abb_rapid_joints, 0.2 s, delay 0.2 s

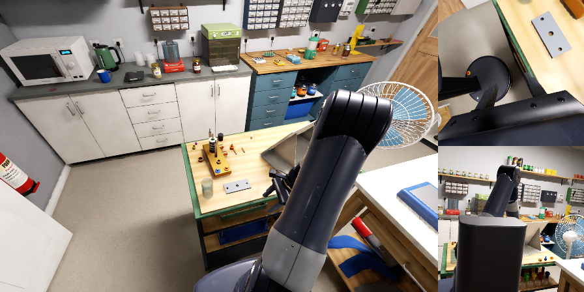R joints 44 42 104 28 55 34, 352 -165 80, 7 47 -88, 99 -16 0, 60. Torso joints 578. Base. Camera 21 131 759, 71 -19 -68, -25 -97 0
MoveAbsJ [44.3,42.1,104.0,28.2,54.5,34.1], vmax, fine, tool0;
g_MoveTo 60.2;
Set_torso [577.8];
Set_base [0.0,0.0,0.0];

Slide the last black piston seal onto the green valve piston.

MoveAbsJ [52.2,40.7,106.7,26.1,54.7,30.2], vmax, fine, tool0;
